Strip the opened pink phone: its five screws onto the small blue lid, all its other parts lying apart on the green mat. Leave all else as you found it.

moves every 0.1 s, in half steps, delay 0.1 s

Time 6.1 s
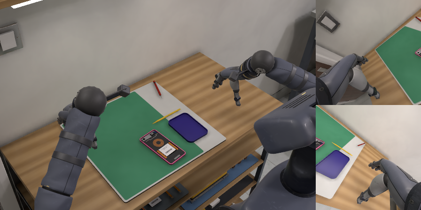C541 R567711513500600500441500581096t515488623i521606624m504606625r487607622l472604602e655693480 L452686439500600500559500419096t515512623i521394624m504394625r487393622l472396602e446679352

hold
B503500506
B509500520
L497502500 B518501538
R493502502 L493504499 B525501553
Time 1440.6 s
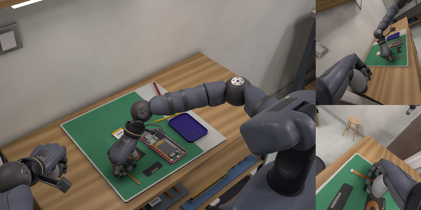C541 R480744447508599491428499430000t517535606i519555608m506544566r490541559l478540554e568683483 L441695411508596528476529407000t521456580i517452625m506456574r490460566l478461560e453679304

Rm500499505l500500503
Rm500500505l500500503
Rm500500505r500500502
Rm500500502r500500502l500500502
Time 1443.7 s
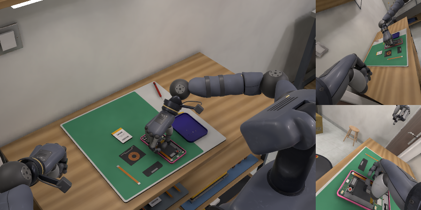C541 R508739469500598480429486431002t518534607i519559608m506543574r490540566l478539560e601685496 L441695411508596528476529407000t521456580i517452625m506456574r490460566l478461560e453679304

R502512501
R502514501
R500510500
R500506500
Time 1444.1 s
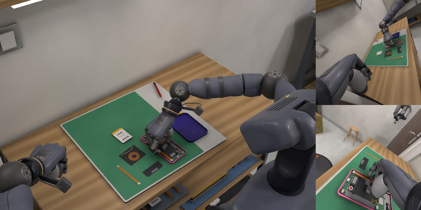C541 R508742469500598480429486431002t518534607i519559608m506543574r490540566l478539560e601686495 L441695411508596528476529407000t521456580i517452625m506456574r490460566l478461560e453679304

R500504500
R500504500
hold
R500502500
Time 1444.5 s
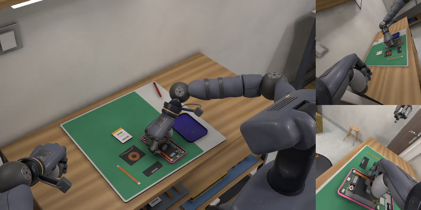C541 R508743469500598480429486431002t518534607i519559608m506543574r490540566l478539560e600687495 L441695411508596528476529407000t521456580i517452625m506456574r490460566l478461560e453679304

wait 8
R502502501
hold
hold
R502502501i499500500
hold
hold
hold
Rt500505500
hold
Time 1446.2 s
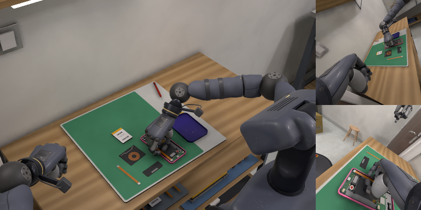C541 R508743469500598480429486431002t518534607i518559608m506543574r490540566l478539560e601687495 L441695411508596528476529407000t521456580i517452625m506456574r490460566l478461560e453679304

hold
Rt500499500
Rt500499499i500497499m500500499r500500499l501500499
Rm500500497r500500497l501500497
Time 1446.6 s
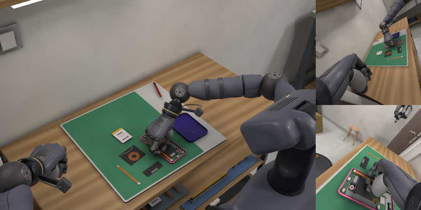C541 R508743469500598480429486431000t518538607i518560608m506543574r490540566l478539560e601687495 L442695411508596528476529407000t521456580i517452625m506456574r490460566l478461560e453679304

Rt500500499
Rm500500497r500500497l500500497
Ri500498499m500500497r500501497l500501498
hold
Rm500501498
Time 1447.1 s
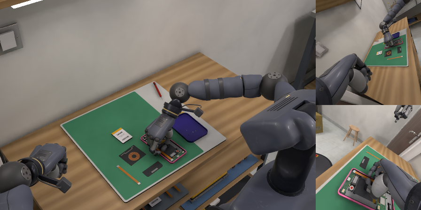C541 R508743469500598480429486431000t518537606i518558607m506543570r490540562l479539556e601687495 L441695411508596528476529407000t521456580i517452625m506456574r490460566l478461560e453679304

Ri500499500
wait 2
Rt500501500i500499500r500500499
Rl500500499
hold
Ri500499500
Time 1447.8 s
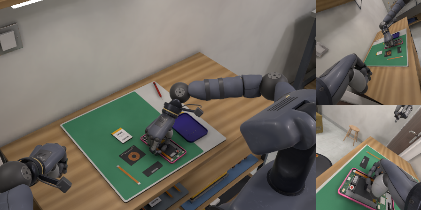C541 R508743470500598480429486431000t518538606i519556607m506544568r490541561l479540555e601687495 L441695411508596528476529407000t521456580i517452625m506456574r490460566l478461560e453679304

hold
hold
Rt500501500
hold
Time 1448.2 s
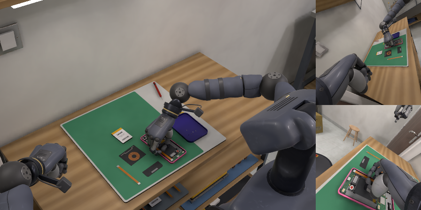C541 R508743470500598480429486431000t518538606i519556607m506544568r490541560l478540555e601687495 L441695411508596528476529407000t521456580i517452625m506456574r490460566l478461560e453679304

hold
Ri500499500
hold
hold
Rt500502499
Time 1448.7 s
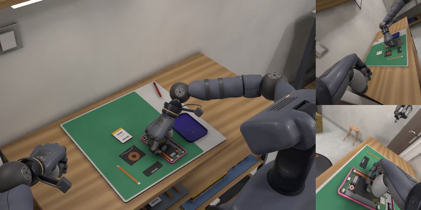C541 R508743470500598480429486431000t518538606i519556607m506544568r490541560l478540555e601687495 L441695411508596528476529407000t521456580i517452625m506456574r490460566l478461560e453679304

hold
hold
hold
hold
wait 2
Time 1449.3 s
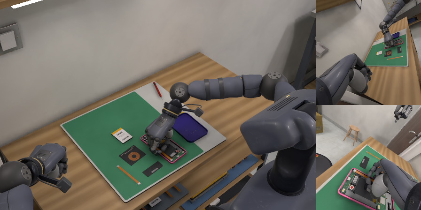C541 R508743470500598480429486431000t518538606i519556607m506544568r490541560l478540555e601687495 L441695411508596528476529407000t521456580i517452625m506456574r490460566l478461560e453679304

R500500500
hold
hold
R500498500i500498499
Rm500500499
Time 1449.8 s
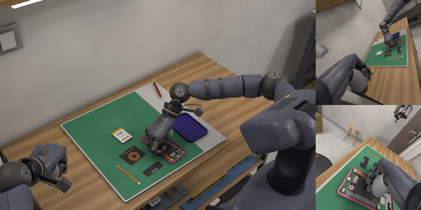C541 R508743470500598480429486431000t518538606i519556607m506544568r490541560l478540555e601687495 L441695411508596528476529407000t521456580i517452625m506456574r490460566l478461560e453679304

R500498500
R500496500
R501494498r500501499
R501492498
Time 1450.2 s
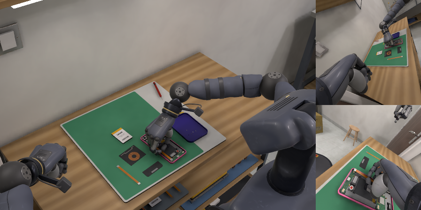C541 R508742470500598480429486431000t518538606i519556607m507544567r490541560l478540555e601687495 L441695411508596528476529407000t521456580i517452625m506456574r490460566l478461560e453679304

R500492500
R500490500
R500488500
R500490500
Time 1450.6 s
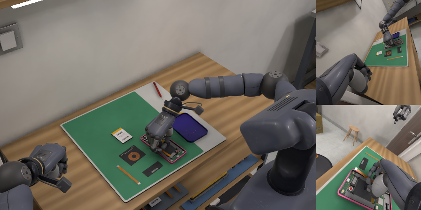C541 R508740470500598480429486431000t518539606i519555607m507544567r490542560l478540554e601686496 L441695411508596528476529407000t521456580i517452625m506456574r490460566l478461560e453679304

hold
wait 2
Ri500498499m500500499l501500499
R500498500r500500499
R500496500t500502500l500501499
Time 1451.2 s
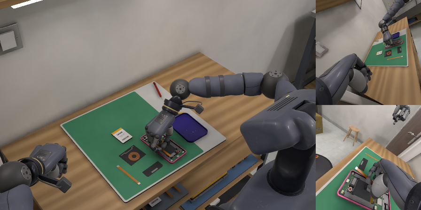C541 R508740470500598480429486431000t518539606i519555607m507544567r490542560l478540554e601686496 L441695411508596528476529407000t521456580i517452625m506456574r490460566l478461560e453679304

R500496500t500501500
R500494500m500500501r500500501l500500501
R500492500
R501492498
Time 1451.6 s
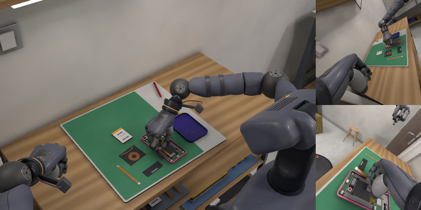C541 R508739470500598480429486431000t518539606i519555607m507544567r490542559l478541554e601685496 L441695411508596528476529407000t521456580i517452625m506456574r490460566l478461560e453679304

R501494498t500502499i500499500
R502494501m500500501
R500494500
R500496500
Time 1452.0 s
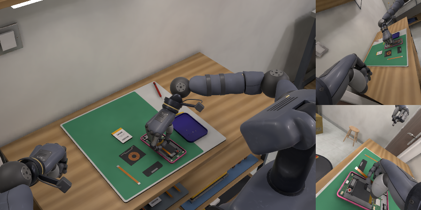C541 R508737470500598480429486431000t518539606i519555607m507544567r490542560l478540554e601685496 L441695411508596528476529407000t521456580i517452625m506456574r490460566l478461560e453679304

hold
hold
R492498494
R482496485501500498500e481488497
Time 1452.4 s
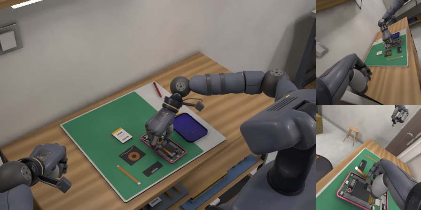C541 R508737469500598480429486431000t518539606i519555607m507544568r490542560l478540554e601685496 L441695411508596528476529407000t521456580i517452625m506456574r490460566l478461560e453679304

R469496474503498497500e464486493 Le503500500
R458498463505496497500e449490489
R444500451505496497500e436488483
R433500442507494495500e420486475
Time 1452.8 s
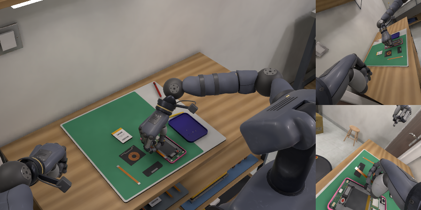C541 R502736464502598482430489430000t518539606i519555607m507544568r490542560l478540554e594682494 L441695411508596528476529407000t521456580i517452625m506456574r490460566l478461560e453678304

R426498439508494496500e410486467
R425498438508494496500
R427500437508494496500
R435502441508494496500t500502499i500498499
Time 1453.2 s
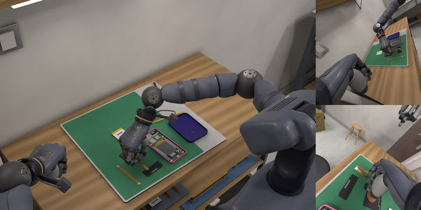C541 R487736451507599488433495426000t518539606i519555607m507544568r490542560l478540554e575680487 L441695411508596528476529407000t521456580i517452625m506456574r490460566l478461560e453679304

R449510455507496498500m500500499e436498455
R465520471504498498500t500502499i500498499r500500499l500500499e457504467
R483526486t500502499i500498499m500500498e480510483
R498522496m500500498r500501498l500501498
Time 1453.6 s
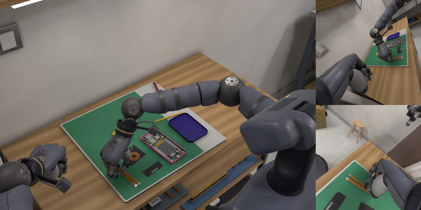C541 R475738442510599493435501424000t518541605i519554607m507544567r490542560l478540554e561680478 L441695411508596528476529407000t521456580i517452625m506456574r490460566l478461560e453679304

R502510501i500498499
Rm500501499
Rm500501499
R508500496500502500500
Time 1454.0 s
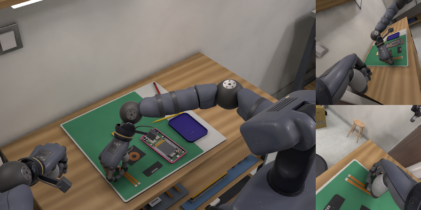C541 R475741441510599493435501424000t517541605i519553607m507544565r490542558l478541552e560682477 L441695411508596528476529407000t521456580i517452625m506456574r490460566l478461560e453679304

R533498486504508498500t500499500i500501500m500500502r499499502l500500502
R555496478506510499500t500496501i499504501m500500504r500498504l501497503
R554498475504510498500t500494501i499506501m500500506r500498506l500499503
R542504480504508498500t500495501m500500504r500499505e526474516
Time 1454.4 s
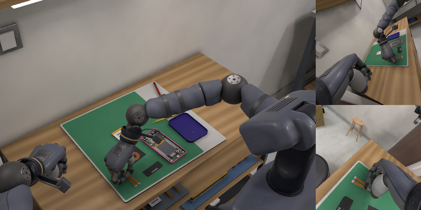C541 R481741438510599495432503427000t517540605i519554607m507545567r490541560l478541554e565678481 L441695411508596528476529407000t521456580i517452625m506456574r490460566l478461560e453679304

R530506486503506500500r500500504l500500502e519476511
R522504489500504500500m499500502r500500502
hold
Rm500500502r500500501l500500502
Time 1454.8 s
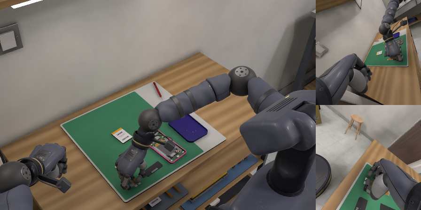C541 R488742435510599496428504431002t517535606i518559608m507545571r490540565l478539557e570673484 L441695411508596528476529407000t521456580i517452625m506456574r490460566l478461560e453679304

R500500500
Rm500500501
Rm500499501l501500501
hold
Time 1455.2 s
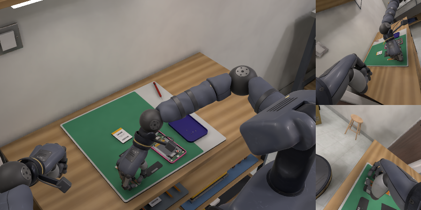C541 R489742435510599496428504431002t517535606i518559608m506544573r490540566l479539559e570673484 L441695411508596528476529407000t521456580i517452625m506456574r490460566l478461560e453679304

Rm500499501
hold
R500502500
R500506500
R500508500
R499508502
R499506502
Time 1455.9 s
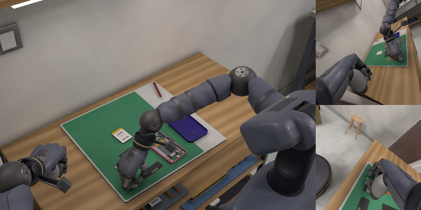C541 R489743435510599496428504431002t517535606i518559608m506543574r490540566l479539559e570674484 L441695411508596528476529407000t521456580i517452625m506456574r490460566l478461560e453679304

R500504500
R501502498
R501502498
hold
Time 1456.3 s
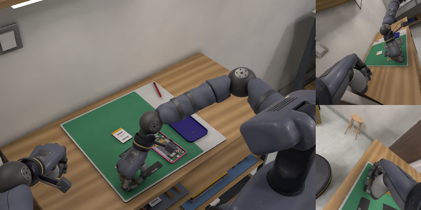C541 R488744435510599496428504431002t517535606i518559608m506543574r490540566l479539559e570675484 L441695411508596528476529407000t521456580i517452625m506456574r490460566l478461560e453679304

R500500500501500498500
hold
hold
R502502501
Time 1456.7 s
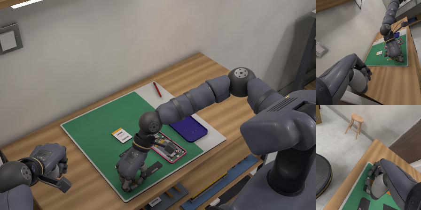C541 R488744435511599496428505431002t517535606i518559608m506543574r490540566l479539559e569675484 L441695411508596528476529407000t521456580i517452625m506456574r490460566l478461560e453679304

hold
hold
hold
Rt500499501
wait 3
Rt500503501i501495500
Rt500504501
